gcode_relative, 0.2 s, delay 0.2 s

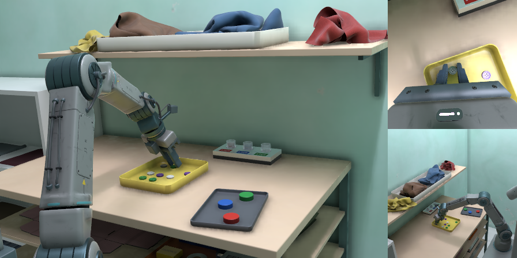R 648 146 21, 48 -13 -87, -27 -96 0, 21. Base. Camera -459 -610 451, 83 51 -24, 51 -86 -6

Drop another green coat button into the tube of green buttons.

G91 G1 X10.2 Y-12.0 Z26.8 A-0.1 B0.0 C0.3 S19.5
